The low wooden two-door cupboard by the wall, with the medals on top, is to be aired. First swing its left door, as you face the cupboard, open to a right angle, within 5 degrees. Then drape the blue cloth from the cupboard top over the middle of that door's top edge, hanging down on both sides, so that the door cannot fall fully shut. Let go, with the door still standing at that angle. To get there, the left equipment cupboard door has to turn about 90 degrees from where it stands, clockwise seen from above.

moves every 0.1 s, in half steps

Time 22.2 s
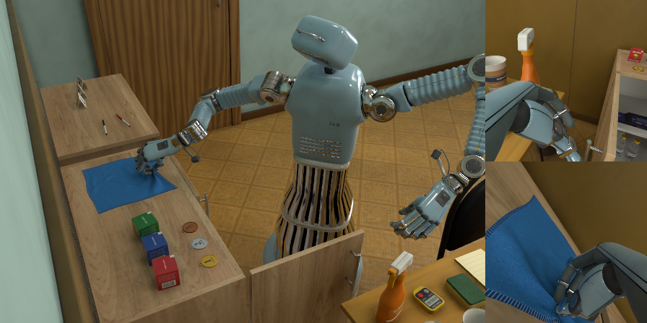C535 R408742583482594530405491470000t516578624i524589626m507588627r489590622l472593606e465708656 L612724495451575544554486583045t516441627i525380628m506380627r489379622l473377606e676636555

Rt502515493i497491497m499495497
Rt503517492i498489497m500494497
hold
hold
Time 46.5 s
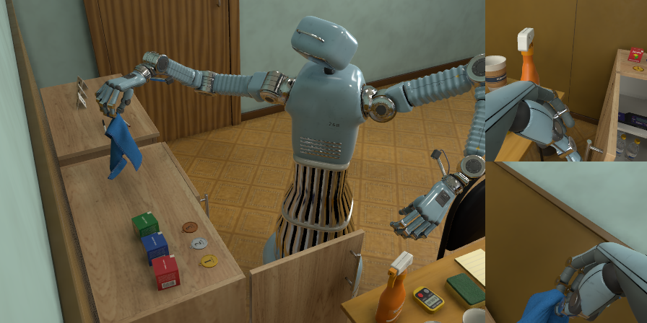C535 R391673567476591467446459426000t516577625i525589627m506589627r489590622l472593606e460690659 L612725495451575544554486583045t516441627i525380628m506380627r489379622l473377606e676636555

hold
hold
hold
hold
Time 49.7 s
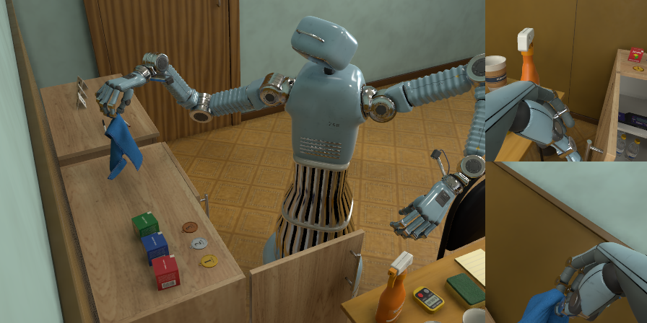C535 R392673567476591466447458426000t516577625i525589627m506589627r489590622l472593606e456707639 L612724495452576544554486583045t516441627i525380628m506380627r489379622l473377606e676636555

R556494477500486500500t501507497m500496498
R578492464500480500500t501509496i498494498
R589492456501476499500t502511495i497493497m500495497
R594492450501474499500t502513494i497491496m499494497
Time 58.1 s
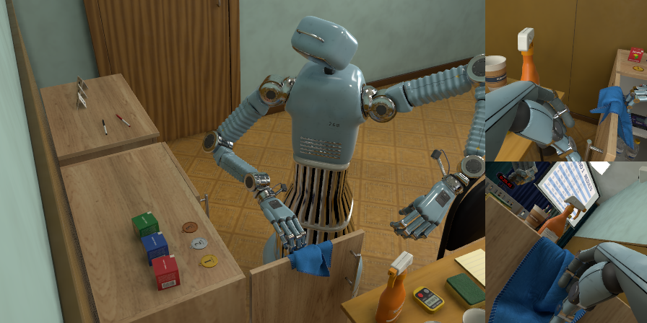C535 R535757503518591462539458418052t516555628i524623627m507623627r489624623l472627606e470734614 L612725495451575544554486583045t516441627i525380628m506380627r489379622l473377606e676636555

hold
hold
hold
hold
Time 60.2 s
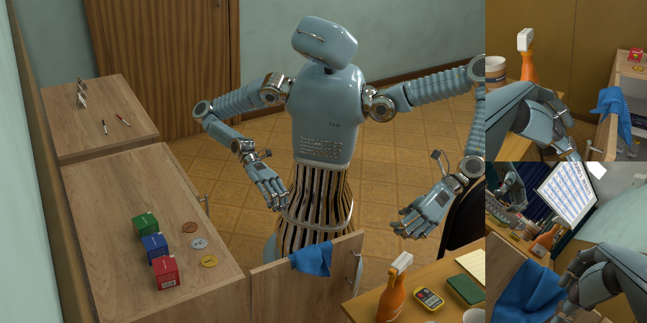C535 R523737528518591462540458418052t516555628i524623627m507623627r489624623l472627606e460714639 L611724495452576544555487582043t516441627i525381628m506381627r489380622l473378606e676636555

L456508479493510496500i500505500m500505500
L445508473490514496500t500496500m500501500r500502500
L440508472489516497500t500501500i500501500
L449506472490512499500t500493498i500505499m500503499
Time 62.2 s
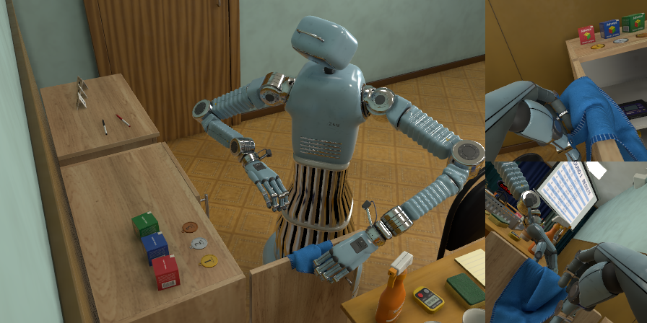C535 R523737528518591462540458418052t516555628i524623627m507623627r489624623l472627606e460714640 L558755479477591535583500556034t516436627i525386627m506386627r489385622l473382606e660688519

hold
hold
hold
hold
Lt500496499i500505500m500505500r500505500l499505500
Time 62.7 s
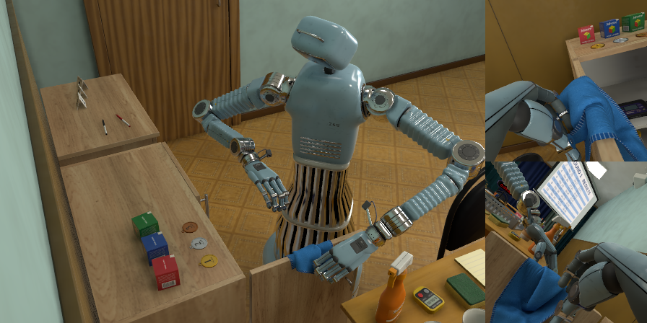C535 R523737528518591462540458418052t516555628i524623627m507623627r489624623l472627606e460714640 L558755479477591535583500556034t516436627i525386627m506386627r489385622l473382606e660689519

hold
Lt500496499i500505500m500505500r500505500l500505500
Lt500496502i500505500m500505500r500505500l500505500
Lt500496500i500505500m500505500r500505500l500505500
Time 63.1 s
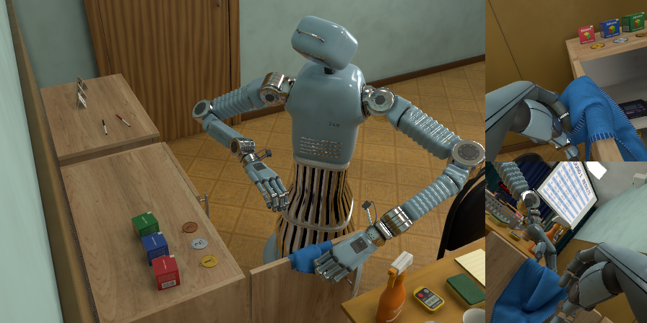C535 R523737528518591462539458418052t516555628i524623627m507623627r489624623l472627606e460714640 L558755479477591535583500556022t516431627i525392627m506392627r489391622l472388606e660689519

Lt500495500i500505500m500505500r500505500l500505500
Li500505500m500505500r500505500l500505500
Li500505500m500505500r500505500l500505500
Li500505500m500505500r500505500l500505500
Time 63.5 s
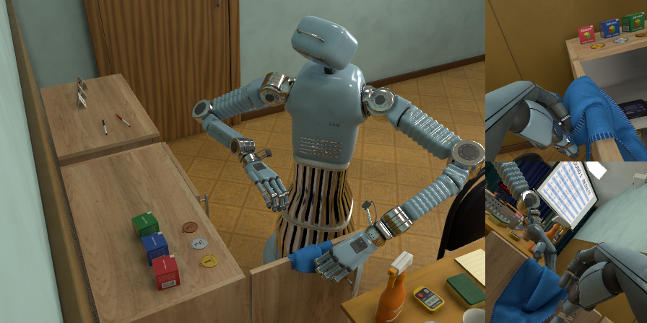C535 R523737528518591462539458418052t516555628i524623627m507623627r489624623l472627606e460714640 L558755479477591535583500556010t516425627i525399627m506399627r489398622l472395606e660689519

Lt500495499i500505500m500505500r500505500l500505500
Lt500494499i500505500m500505500r500505500l500505500
Li500505500m500505500r500505500l500505500
Lt499500500i500505500m500505500r500505500l500505500
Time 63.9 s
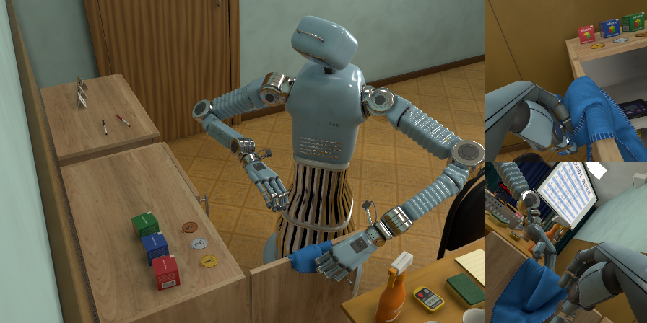C535 R523737528518591462539458418052t516555628i524623627m507623627r489624623l472627606e460714640 L558755479477591535583500556000t516420626i525405627m506405627r489404622l472401606e660689519

Lt500501500i500505500m500505500r500505500l500505500
Lt500496499i500505500m500504500r500504500l500505500
Lr500503500
Lt500498500i500501500m500501500
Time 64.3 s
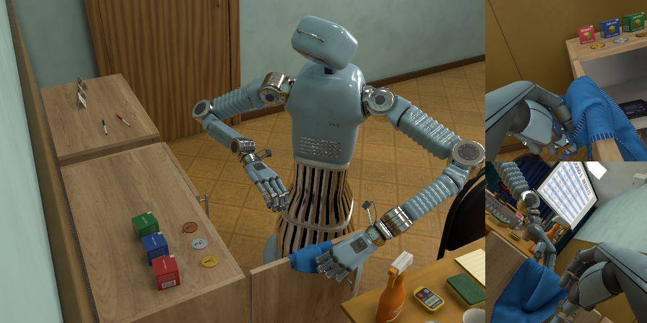C535 R523737528518591462539458418052t516555628i524623627m507623627r489624623l472627606e460714640 L558755479477591535583500556000t516421627i526408628m507409628r489410622l472407606e660689519

Lt501490496i498507497m500504498
Lt502481492i496512495m499507497
Lt503474488i495515493m499509496
Lt503473488
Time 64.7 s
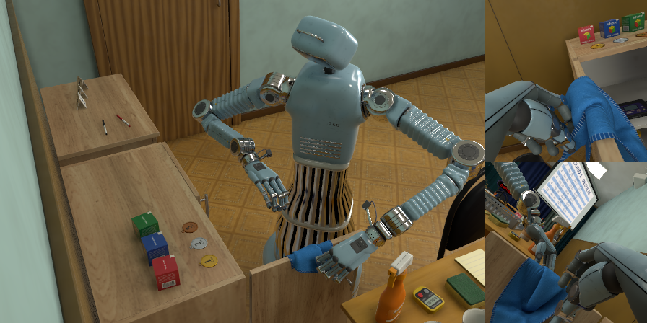C535 R523737528518591462539458418052t516555628i524623627m507623627r489624623l472627606e460714640 L558755479477591535583500556000t516417625i528411627m507408627r489410622l472407606e660689519

Li495514494
Li493512495
hold
hold
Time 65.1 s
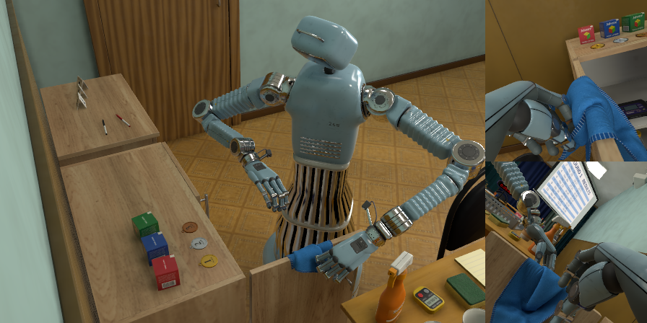C535 R523737528518591462539458418052t516555628i524623627m507623627r489624623l472627606e460714640 L558755479477591535583500556000t515416625i527410627m507408627r489410622l472407606e660689519

L500504500
L499512501
L497524503
L496532501
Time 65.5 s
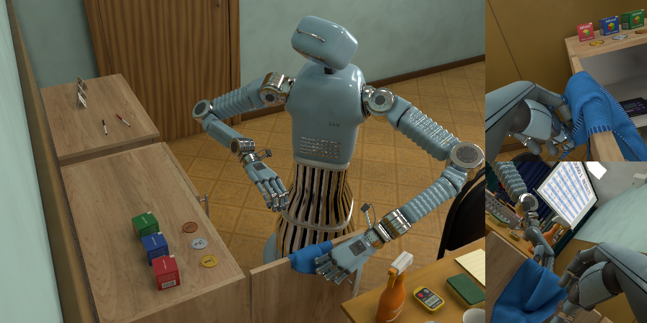C535 R523737528518591462539458418052t516555628i524623627m507623627r489624623l472627606e460714640 L557759479477591535583500556000t515416625i526410627m507408627r489410622l472407606e659690519

L497536500
L496536501
L497534503
L497532503
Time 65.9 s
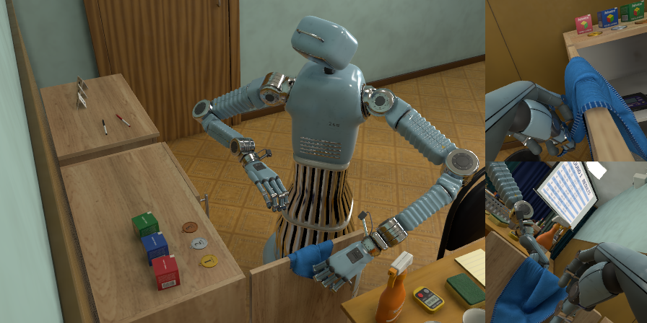C535 R523737528518591462539458418052t516555628i524623627m507623627r489624623l472627606e460714640 L556766479477591535583500556000t515416625i526410627m507408627r489410622l472407606e657696519

L497524500
L497516500
L500506500
hold
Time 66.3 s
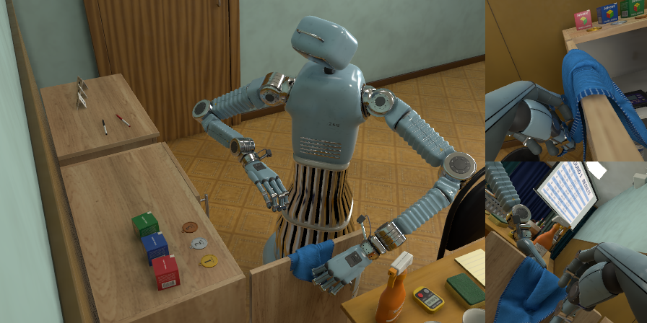C535 R523737528518591462539458418052t516555628i524623627m507623627r489624623l472627606e460714640 L556770479477591535583500556000t515416625i526410627m507408627r489410622l472407606e656699519

hold
hold
hold
hold
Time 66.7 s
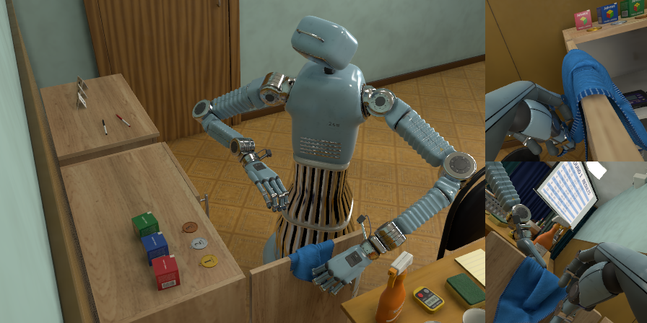C535 R523737528518591462539458418052t516555628i524623627m507623627r489624623l472627606e460714640 L556769479477591535583500556000t515416625i526410627m507408627r489410622l472407606e656699519

hold
hold
hold
hold
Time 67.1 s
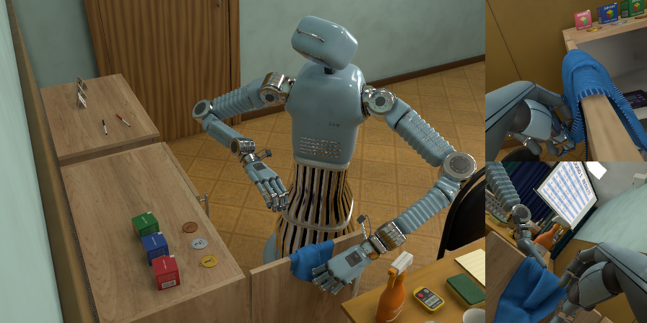C535 R523737528518591462539458418052t516555628i524623627m507623627r489624623l472627606e460714640 L556769479477591535583500556000t515416625i526410627m507408627r489410622l472407606e656699519

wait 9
Lt503478489m499509497r500499500l500499500
Lt502489496i498503498m500500499r500492501l499492501
Lt501510502i499485500m500485500r500484501l499484502
Lt501522503i500477501m499482500r500479501l500480501
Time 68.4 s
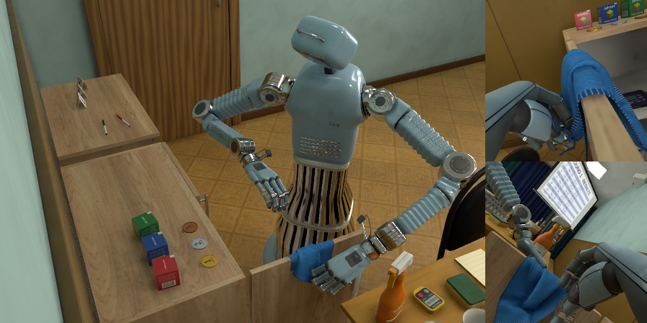C535 R523737528518591462539458418052t516555628i524623627m507623627r489624623l472627606e460714640 L556769479477591535583500556002t516419625i526401627m507399628r489398623l472395608e656699519

Lt501526503i498475500m499483500
Lm499486499r500488499l501487498
Lt500506500i499494499m500492499r500492499
Ll500494499
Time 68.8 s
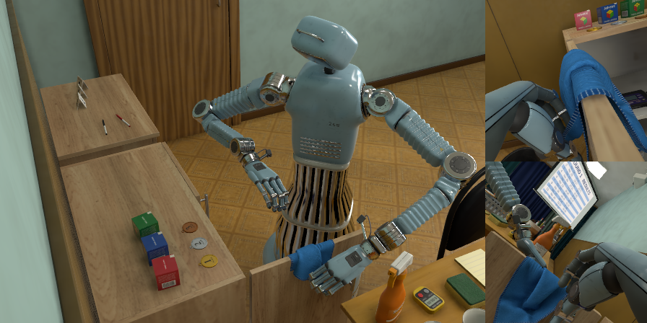C535 R523737528518591462539458418052t516555628i524623627m507623627r489624623l472627606e460714640 L556769479477591535583500556042t516441630i525382627m507382627r489383623l473380606e656699519

Lt500500498m500499500
Lt500499498
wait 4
Lt500501500
hold
hold
hold
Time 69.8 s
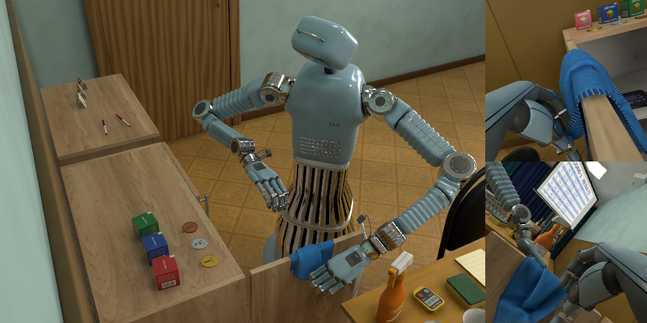C535 R523737528518591462539458418052t516555628i524623627m507623627r489624623l472627606e460714640 L556769479477591535583500556042t516440627i525382627m507382627r489381623l473378606e656699519

L501496499
L504488493
L508478486
L514468480
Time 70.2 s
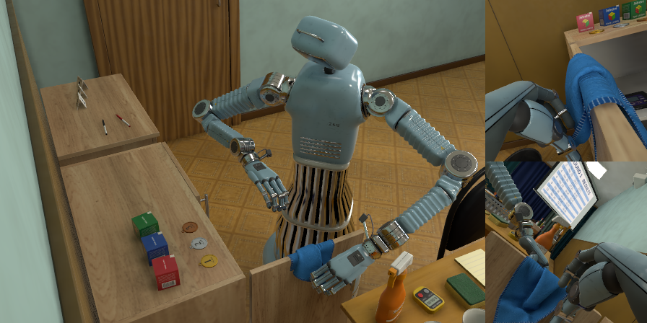C535 R523737528518591462539458418052t516555628i524623627m507623627r489624623l472627606e460714640 L557766477477591535583500556042t516440627i525382627m507382627r489381623l473378606e657697519

L518458476501500501500
L525442477501498501500
L535428481504494501500
L548418491506492503500
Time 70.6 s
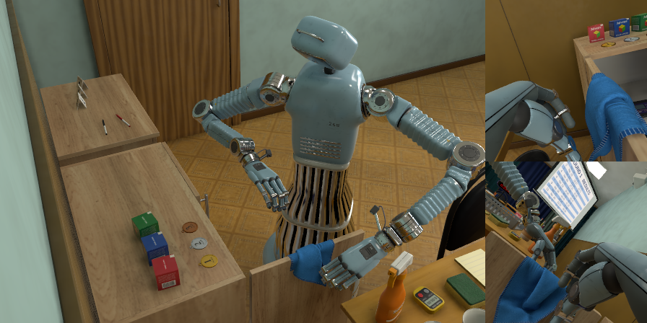C535 R523737528518591462539458418052t516555628i524623627m507623627r489624623l472627606e460714640 L564752473475590536581499558042t516440627i525382627m507382627r489381623l473378606e661691520

L561418504507492501500
L572422515507492501500
L578430526506492503500
L582438536506492503500
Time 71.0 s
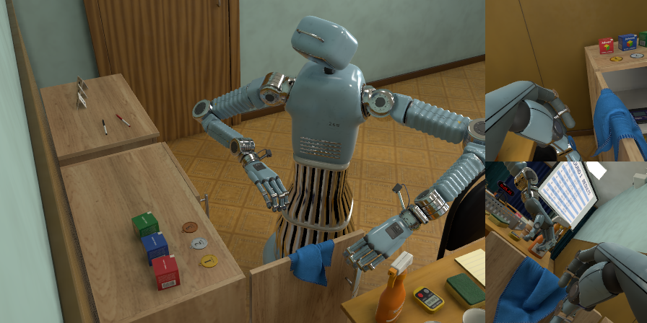C535 R523737528519591462540458418052t516555628i524623627m507623627r489624623l472627606e460714640 L580736476471588537577499564042t516440627i525382627m507382627r489381623l473378606e673676530

L585444542507494501500
L585452545509494503500
L577460545509494503500
L558472535506496500500
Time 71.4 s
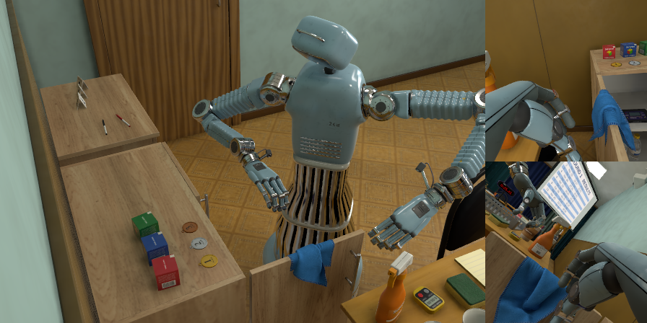C535 R523737528519591462540458418052t516555628i524623627m507623627r489624623l472627606e460714640 L597726486467586540573497568042t516440627i525382627m507382627r489381623l473378606e681658545

R500500500 L537484522503498500500
L517494511
L506498503503500500500
L501500501
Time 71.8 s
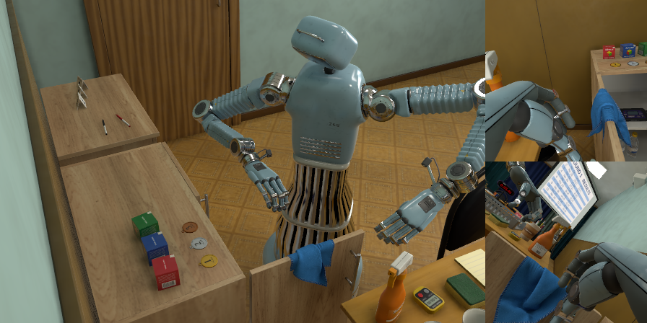C535 R523737528518591462539458418052t516555628i524623627m507623627r489624623l472627606e460714640 L600724488467585541573496568042t516440627i525382627m507382627r489381623l473378606e680651548

hold
hold
hold
hold
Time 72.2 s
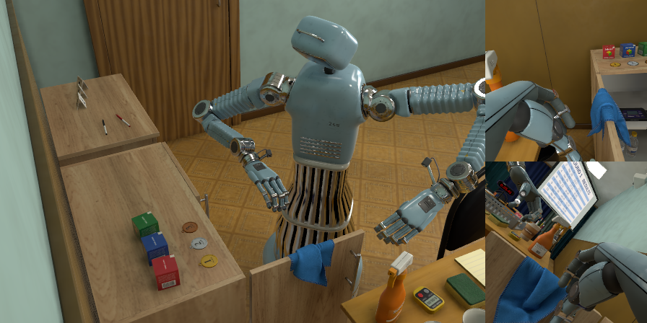C535 R523737528518591462539458418052t516555628i524623627m507623627r489624623l472627606e460714640 L600724488467585541573496568042t516440627i525382627m507382627r489381623l473378606e680651548

hold
hold
hold
hold
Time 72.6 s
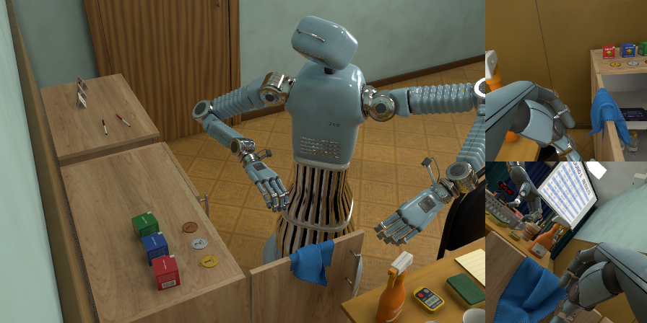C535 R523737528518591462539458418052t516555628i524623627m507623627r489624623l472627606e460714640 L600724488467585541573495568042t516440627i525382627m507382627r489381623l473378606e680651548

done
